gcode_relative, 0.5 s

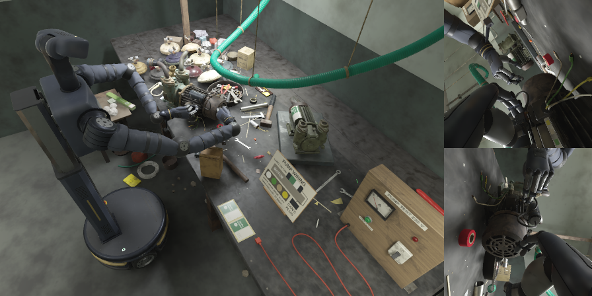R 739 -104 882, 74 49 -46, -43 87 25, 56, tips 15 11 124, 24 82 126, 7 82 125, -10 41 66, -22 39 60. L 605 47 894, 92 38 -2, -38 92 -9, 16, tips 17 -30 124, 23 -60 125, 7 -61 124, -10 -43 56, -22 -42 51. Base. Camera 33 -1117 1932, 37 57 -73, 83 -55 0

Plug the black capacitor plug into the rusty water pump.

T1 G91 G1 X0.0 Y0.0 Z0.0 A0.0 B0.0 C0.0 S56.5
T2 G91 G1 X1.3 Y1.7 Z-0.6 A0.8 B-0.7 C-1.3 S0.6
T2 M100 (middle) 0.2 -1.2 1.2
